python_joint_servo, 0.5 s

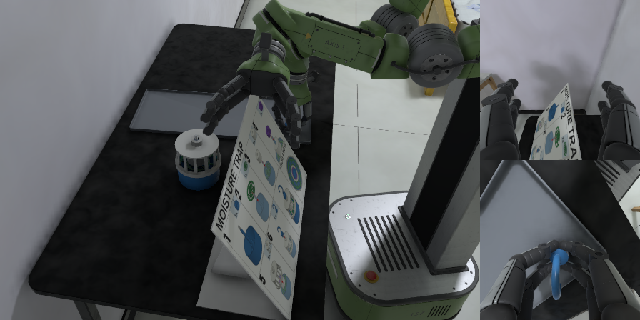R joints -21 -8 21 90 47 -130 -54, 413 -68 20, 0 0 -100, -54 84 0, 0, tips 19 -8 145, 18 6 145, -18 7 144, -18 -10 145. L joints -15 -12 78 39 71 109 -50, 586 311 336, 33 91 -26, 94 -34 0, 126, tips 18 74 147, 18 -74 147, -18 -74 147, -18 74 147. Torso joints 712. Base. Camera 684 889 823, -10 -72 -69, -99 13 1
right.servo_j([-0.371, -0.143, 0.375, 1.572, 0.819, -2.265, -0.946])
right.gripper.move(0.000)
right.move_thumb(0.019, -0.008, 0.145)
right.move_index(0.018, 0.006, 0.145)
right.move_middle(-0.018, 0.007, 0.144)
right.move_ring(-0.018, -0.010, 0.145)
left.servo_j([-0.267, -0.211, 1.364, 0.680, 1.231, 1.901, -0.877])
left.gripper.move(0.126)
left.move_thumb(0.018, 0.074, 0.147)
left.move_index(0.018, -0.074, 0.147)
left.move_middle(-0.018, -0.074, 0.147)
left.move_ring(-0.018, 0.074, 0.147)
torso.move(0.712)
base.move(0.000, 0.000, 0.000)

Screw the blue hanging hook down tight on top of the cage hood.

right.servo_j([-0.337, -0.108, 0.453, 1.546, 0.931, -2.426, -0.967])
right.move_thumb(0.019, -0.007, 0.145)
right.move_index(0.018, 0.005, 0.144)
right.move_middle(-0.018, 0.005, 0.144)
right.move_ring(-0.018, -0.006, 0.144)
left.servo_j([-0.266, -0.209, 1.362, 0.679, 1.231, 1.900, -0.877])
